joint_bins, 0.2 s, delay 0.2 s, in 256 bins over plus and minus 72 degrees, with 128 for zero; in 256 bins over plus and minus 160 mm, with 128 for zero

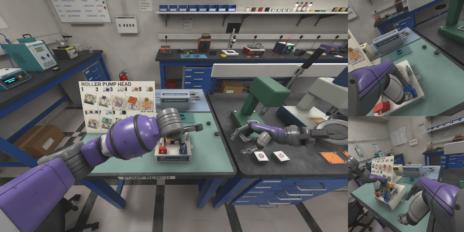R joints 3 81 1 115 122 -40 0, 386 -237 184, -19 68 -71, 96 27 0, 26, tips 15 18 124, 15 75 125, 6 44 74, -10 40 66. L joints 70 21 -68 110 35 -91 81, 437 -39 105, -19 -21 -96, -98 -3 20, 4, tips 15 -33 124, 16 -59 126, 7 -45 63, -10 -43 56. Torso joints 494. Base. Head 0 41. Camera 135 0 545, 75 0 -66, 0 -100 0

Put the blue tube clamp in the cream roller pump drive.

128 128 128 128 128 128 128 69 128 128 128 128 128 128 128 128 128 128 128 128 128 128 128 127 128 128 128 0 128 128 128 128 128 128 128 128 128 128 128 128 128 128 128 128 128 128
